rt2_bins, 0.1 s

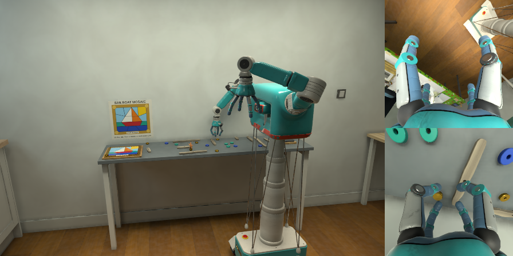R 245 -623 68, 0 0 -100, 86 -51 0, 43, tips 0 -28 123, 28 0 123, 0 28 123, -29 0 123. L 387 429 485, 0 0 -100, 0 -100 0, 126, tips 0 73 123, 73 0 123, 0 -73 123, -73 0 123. Base. Camera 817 1577 738, -16 -95 -26, -99 17 -2

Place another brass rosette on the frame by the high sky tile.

0 128 128 128 128 128 128 168 128 128 128 128 128 128 128 128 128 128 128 128 128 128 128 128 128 128 0 128 128 128 128 128 128 128 128 128 128 128 128 122 128 128
